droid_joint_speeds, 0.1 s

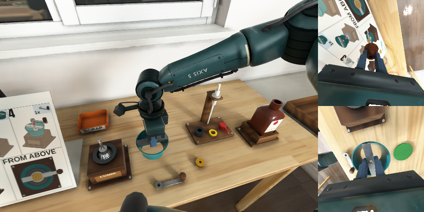R joints 110 16 -118 103 -75 64 -18, 408 -30 98, 0 1 -100, 99 13 0, 20. L joints 118 91 -94 125 -91 111 -92, 327 432 251, 13 21 -97, -84 54 0, 23. Torso joints 383. Base. Head -8 41. Camera 113 -12 499, 75 -10 -66, -14 -99 0

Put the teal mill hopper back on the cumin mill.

[0.32, -0.04, 0.39, -0.09, 0.42, 0.44, -0.05, 1.00, 0.00, 0.00, 0.00, 0.00, 0.00, 0.00, 0.00, 1.00, 0.000, 0.000, 0.000, 0.00, 0.00, 0.00]
